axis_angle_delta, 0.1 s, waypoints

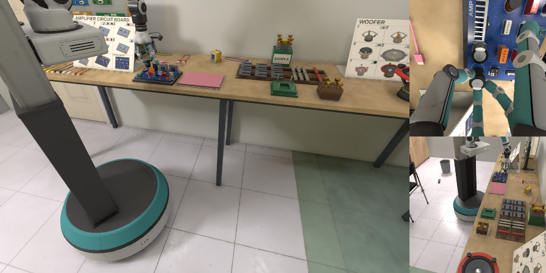R 453 197 859, 0 0 -100, -96 27 0, 25, tips 0 -21 147, 100 -33 140, 12 16 147, -12 17 147, -98 -32 140. Base. Camera -81 -889 1239, 52 58 -63, 74 -67 -1

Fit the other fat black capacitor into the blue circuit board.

position: 0.0 0.0 -0.6; rotation: 0.56 -0.83 0.06 0.4; gripper: 1.1; thumb: 0.0 0.5 -0.2; index: 0.4 -0.1 -0.3; middle: -0.3 -0.4 -0.2; ring: 0.3 -0.4 -0.2; little: 0.0 0.0 0.0
